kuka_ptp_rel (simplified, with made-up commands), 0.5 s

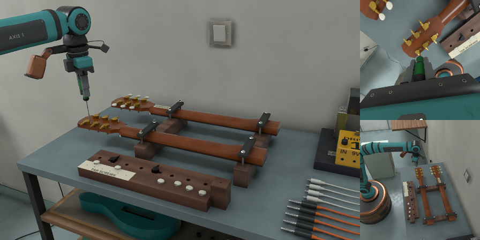R joints 13 9 79 0 92 -161, 727 -152 199, 0 1 -100, -53 -85 -1, 20. Base. Camera -72 -845 555, 83 37 -42, 39 -92 -4

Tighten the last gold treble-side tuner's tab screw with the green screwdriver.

PTP_REL {A1 0.22, A2 -0.08, A3 0.74, A4 0.00, A5 -0.57, A6 -0.33}
GRIP(0.4)
